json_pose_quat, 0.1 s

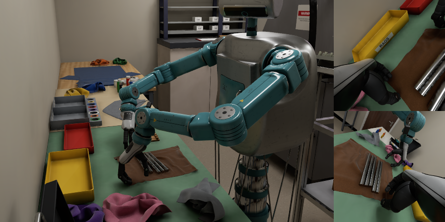R 509 -115 45, 1 5 -100, 33 94 5, 22, tips 16 29 124, 21 66 125, 4 68 125. L 526 109 24, -30 2 -95, -95 8 30, 46, tips 15 -17 124, 21 -77 125, 4 -77 125. Base. Camera 712 1114 589, -27 -91 -31, -96 28 0
{"right": {"position": [0.509, -0.115, 0.045], "rotation": [0.003, 0.166, 0.986, 0.027], "gripper": 0.022, "thumb": [0.016, 0.029, 0.124], "index": [0.021, 0.066, 0.125], "middle": [0.004, 0.068, 0.125]}, "left": {"position": [0.526, 0.109, 0.024], "rotation": [0.105, 0.670, -0.726, -0.110], "gripper": 0.046, "thumb": [0.015, -0.017, 0.124], "index": [0.021, -0.077, 0.125], "middle": [0.004, -0.077, 0.125]}, "base": [0.000, 0.000, 0.000]}

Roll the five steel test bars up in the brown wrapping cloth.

{"right": {"position": [0.505, -0.123, 0.045], "rotation": [0.002, 0.088, 0.995, 0.041], "gripper": 0.019, "thumb": [0.015, 0.030, 0.124], "index": [0.021, 0.063, 0.124], "middle": [0.004, 0.064, 0.125]}, "left": {"position": [0.525, 0.111, 0.020], "rotation": [0.106, 0.671, -0.725, -0.115], "gripper": 0.049, "index": [0.021, -0.083, 0.126]}}
